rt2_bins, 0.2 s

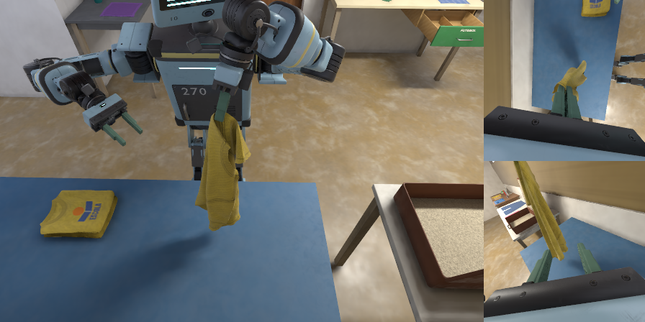R 432 -182 434, 53 74 -41, 82 -58 0, 50. L 512 89 581, 25 -26 -93, -94 15 -29, 2. Base. Camera 1010 144 1000, -65 -1 -76, -2 100 0

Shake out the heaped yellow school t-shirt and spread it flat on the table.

0 128 128 128 128 128 128 139 128 128 128 128 128 128 255 128 128 128
